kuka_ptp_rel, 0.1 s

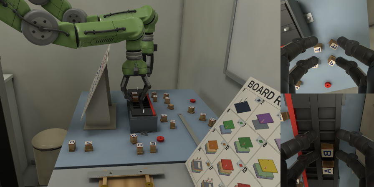R joints -23 -6 47 53 143 111 -13, 487 -34 97, 5 -1 -100, -100 0 -5, 28, tips 18 -22 146, 18 22 146, -18 22 146, -18 -21 146. L joints -2 10 29 61 43 -125 -63, 554 185 132, 0 0 -100, 32 95 0, 27, tips 18 22 147, 18 -22 146, -18 -22 147, -18 22 147. Torso joints 833. Base. Camera 405 -883 434, 11 93 -36, 99 -11 2

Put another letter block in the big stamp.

R: PTP_REL {A1 1.10, A2 -1.24, A3 2.27, A4 0.73, A5 -1.30, A6 2.54, A7 -2.48}
R: GRIP(28.0)
L: PTP_REL {A1 -2.70, A2 -0.06, A3 0.43, A4 -0.63, A5 -0.22, A6 0.32, A7 3.51}
L: GRIP(27.2)
